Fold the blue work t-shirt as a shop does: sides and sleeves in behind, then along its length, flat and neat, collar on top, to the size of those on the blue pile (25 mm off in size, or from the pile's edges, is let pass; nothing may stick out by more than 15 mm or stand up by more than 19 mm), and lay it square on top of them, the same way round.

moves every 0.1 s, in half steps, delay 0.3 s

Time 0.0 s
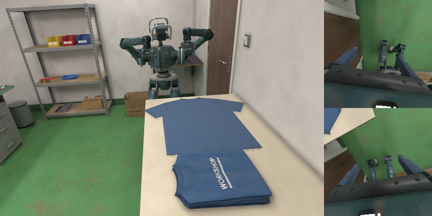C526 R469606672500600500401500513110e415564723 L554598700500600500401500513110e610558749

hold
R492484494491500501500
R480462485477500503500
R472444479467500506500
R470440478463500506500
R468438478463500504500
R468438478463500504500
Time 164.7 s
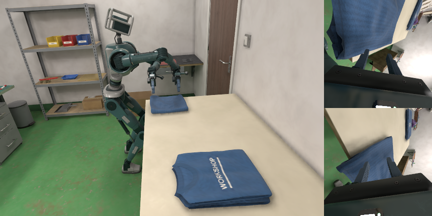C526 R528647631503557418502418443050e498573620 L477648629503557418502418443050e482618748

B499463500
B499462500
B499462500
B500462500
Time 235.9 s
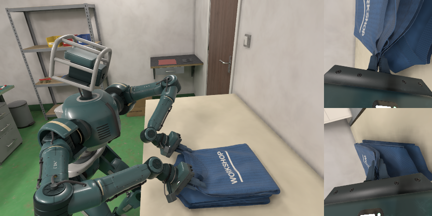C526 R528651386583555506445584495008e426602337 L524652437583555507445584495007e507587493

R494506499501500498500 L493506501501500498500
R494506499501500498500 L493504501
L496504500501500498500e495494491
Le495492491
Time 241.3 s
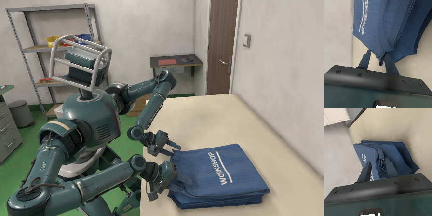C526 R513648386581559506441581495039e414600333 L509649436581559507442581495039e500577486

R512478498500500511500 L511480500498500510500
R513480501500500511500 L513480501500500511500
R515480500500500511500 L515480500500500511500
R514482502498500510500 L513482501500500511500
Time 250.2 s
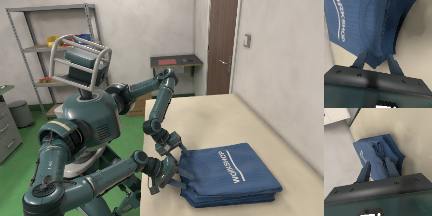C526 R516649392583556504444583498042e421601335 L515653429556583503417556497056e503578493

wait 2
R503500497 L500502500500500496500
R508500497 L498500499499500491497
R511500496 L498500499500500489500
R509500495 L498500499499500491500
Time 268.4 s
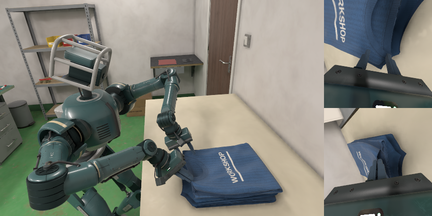C526 R518645392572569503431572497002e425590339 L522650430541591502409541496048e506580501

L482502507501500494500
L483504508501500494503
L491508507
L498512506
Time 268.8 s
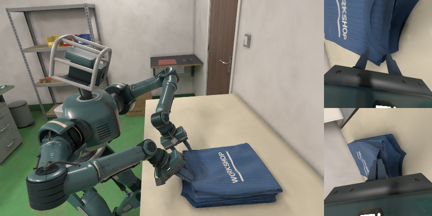C526 R518645392572569503431572497002e425590339 L518649432548588502412548496048e505578500

L500514504
L500512504
L503508503
L506504501
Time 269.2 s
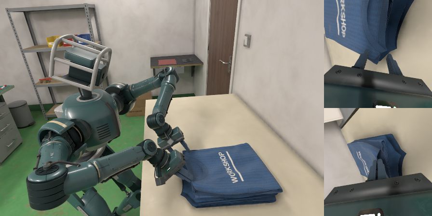C526 R518645392572569503431572497002e425590339 L516651433550587502414550496051e505577500

L508500501
L506500501
L507500499
L507500499
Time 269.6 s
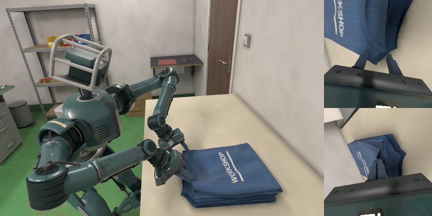C526 R518645392572569503431572497002e425590339 L516653434550587502413550496051e506578500

L509500499
L508500501
L508500501
L506500501
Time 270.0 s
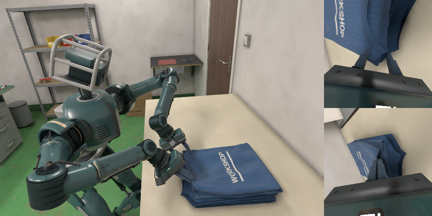C526 R518645392572569503431572497002e425590339 L518653434550587502413550496051e506578501

L504500500
hold
hold
hold
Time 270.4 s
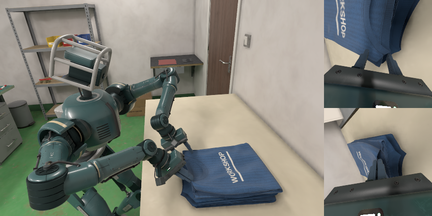C526 R518645392572569503431572497002e425590339 L520653434550587502413550496051e506579501

L500500500501500498500
L502498501
L504498500501500498500
L504498500499500497497
L502496501499500493497
L500492500500500489500
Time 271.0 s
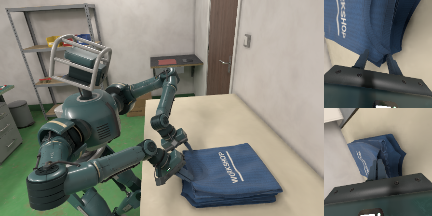C526 R518645392572569503431572497002e425590339 L520653434551586502414551496051e506579501

L498490499501500487500
L498490499501500487500
L497492501500500489500
L497492501500500489497
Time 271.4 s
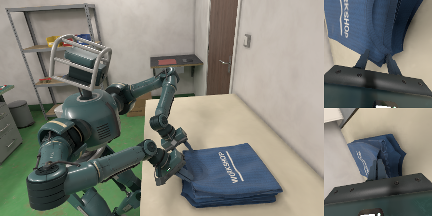C526 R518645392572569503431572497002e425590339 L521652434554584502416554496048e505578500

L498492499499500491497
L500492500499500491500
L500492500500500489500
L498494499502500490500
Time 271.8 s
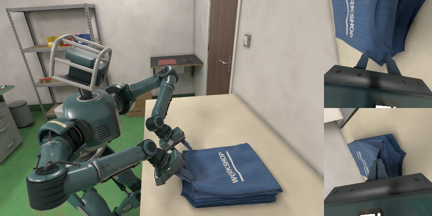C526 R518645392572569503431572497002e425590339 L520650434561579503421561496045e504576498

L498496499
hold
hold
hold
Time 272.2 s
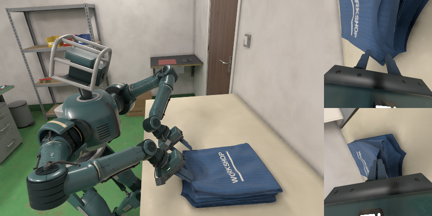C526 R518645392572569503431572497002e425590339 L520648434567575503426567497045e503575496

L494502498498500504500
L489502495499500508500
L485504494500500511500
L486504492500500511500
L488508493500500511500
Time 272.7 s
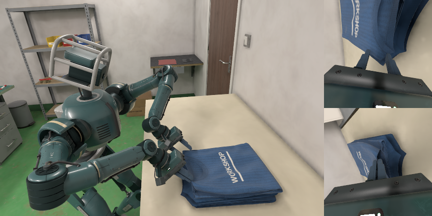C526 R518645392572569503431572497002e425590339 L519648434566575503425566497045e503575496

L488510493500500515500
L490512493499500517500
L492512492499500517500
L498512495499500513500
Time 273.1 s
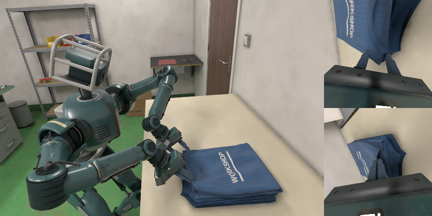C526 R518645392572569503431572497002e425590339 L516650432559580503420559497045e504576496

L502510496501500509500
L503508499499500506500
L503508499499500506500
hold
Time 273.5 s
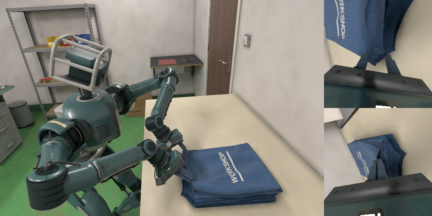C526 R518645392572569503431572497002e425590339 L515652431551586502414551496045e505578497

hold
L500500500
hold
hold
